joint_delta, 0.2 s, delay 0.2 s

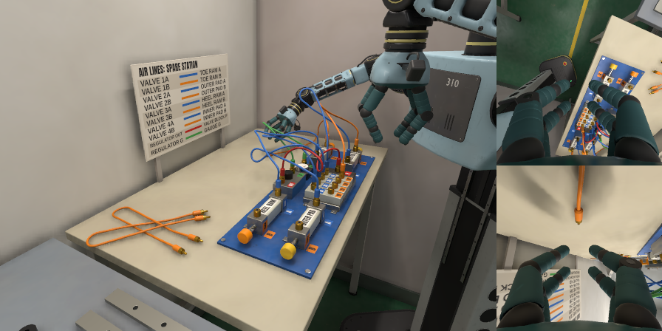R joints 86 104 -111 91 -30 38 9, 442 -524 94, 70 36 -62, -46 89 0, 27, tips 19 -21 131, 19 21 131, -19 22 131, -19 -22 131. L joints 120 59 -85 121 -60 107 52, 347 199 331, 0 0 -100, 96 -28 0, 26, tips 18 21 131, 19 -21 131, -19 -21 131, -19 21 131. Torso joints 738. Base. Camera 627 688 495, -6 -91 -40, -100 8 -2

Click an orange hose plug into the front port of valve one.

R512495466492533484465499t500501500i500499500m500500500r500500500 L500500501501500500501500i500499500m500500500r500500500 B500500500
